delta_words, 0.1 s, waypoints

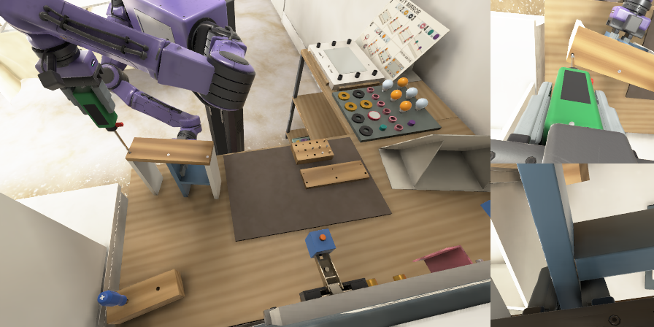R -236 655 415, -7 0 -100, 100 0 -7, 20. L -353 372 418, 0 100 0, 100 0 8, 46. Base. Camera 799, -1 83 56, 100 2 0

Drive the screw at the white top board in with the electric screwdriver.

R away 1 tipaway 0 close 20 L down 7 close 10 B500500500
